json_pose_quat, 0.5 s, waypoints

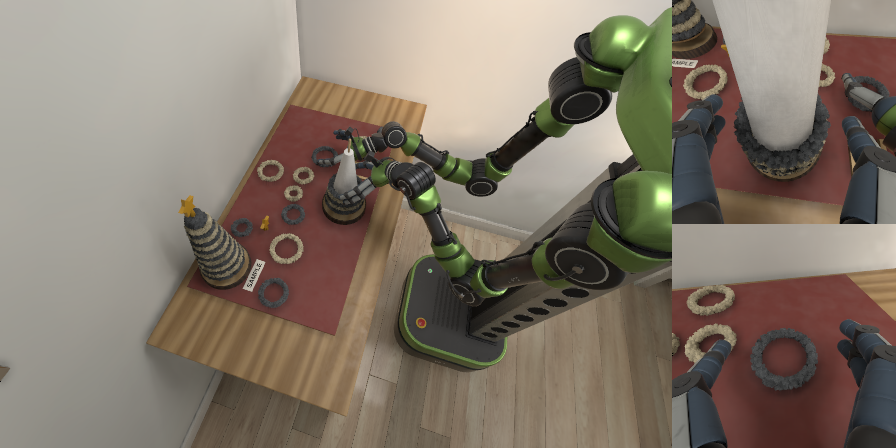R 698 -179 897, 88 -19 -44, -17 -98 10, 114, tips 0 -66 145, 12 65 146, -12 65 147. L 578 -3 964, 79 9 -61, 5 -99 -9, 126, tips 0 72 145, 12 -71 147, -12 -71 146. Base. Camera 461 610 1771, 12 -49 -86, -96 -29 3
{"right": {"position": [0.698, -0.179, 0.897], "rotation": [0.085, 0.847, -0.047, 0.522], "gripper": 0.114, "thumb": [0.000, -0.066, 0.145], "index": [0.012, 0.065, 0.146], "middle": [-0.012, 0.065, 0.147]}, "left": {"position": [0.578, -0.003, 0.964], "rotation": [0.050, -0.897, -0.005, -0.439], "gripper": 0.126, "thumb": [0.000, 0.072, 0.145], "index": [0.012, -0.071, 0.147], "middle": [-0.012, -0.071, 0.146]}, "base": [0.000, 0.000, 0.000]}

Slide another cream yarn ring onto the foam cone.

{"right": {"thumb": [0.000, -0.067, 0.146], "middle": [-0.012, 0.066, 0.147]}, "left": {"position": [0.613, 0.019, 1.121], "rotation": [0.055, -0.899, -0.017, -0.434], "gripper": 0.120, "thumb": [0.000, 0.069, 0.146], "index": [0.012, -0.068, 0.146], "middle": [-0.012, -0.068, 0.147]}}
